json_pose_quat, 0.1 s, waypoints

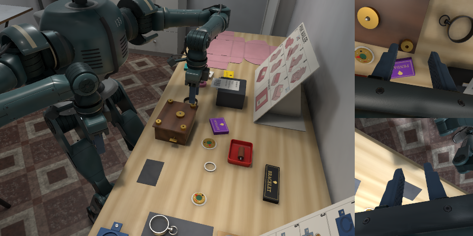R 321 -215 133, 0 0 -100, -94 33 0, 31. L 360 174 112, 0 0 -100, -39 92 0, 48. Base. Camera 804 -472 646, -48 60 -63, 77 64 2
{"right": {"position": [0.321, -0.215, 0.133], "rotation": [0.001, 0.578, -0.816, -0.002], "gripper": 0.031}, "left": {"position": [0.360, 0.174, 0.112], "rotation": [0.001, 0.199, -0.980, 0.002], "gripper": 0.048}, "base": [0.000, 0.000, 0.000]}

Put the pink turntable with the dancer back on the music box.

{"left": {"position": [0.339, 0.213, 0.120], "rotation": [0.001, 0.321, -0.947, 0.002], "gripper": 0.066}, "base": [0.000, 0.001, 0.000]}
